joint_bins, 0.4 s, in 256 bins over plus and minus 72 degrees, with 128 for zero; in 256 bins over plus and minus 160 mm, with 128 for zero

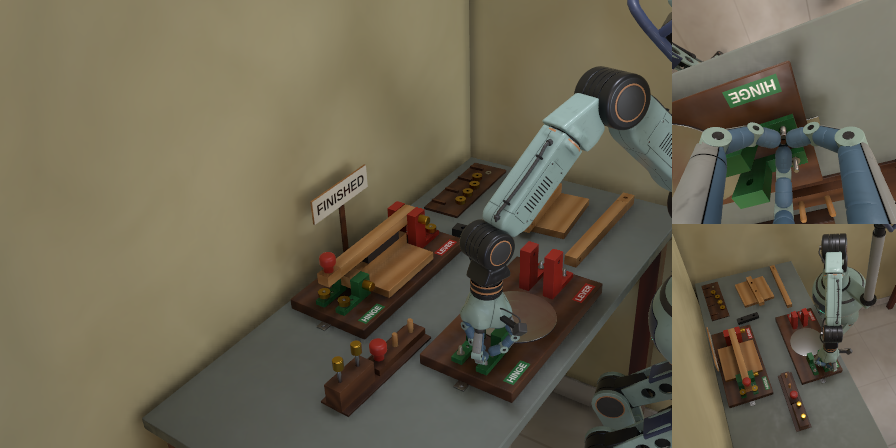R joints -48 27 97 -9 48 28, 330 388 62, 0 3 -100, 91 42 2, 10, tips 0 -13 132, 11 5 132, -12 6 132. Torso joints 181. Base. Camera 45 1612 1150, 36 -77 -52, -92 -37 -9

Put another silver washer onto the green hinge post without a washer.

128 130 129 128 126 128 10 128 128 128 128 128 128 128 128 128 128 128 128 128
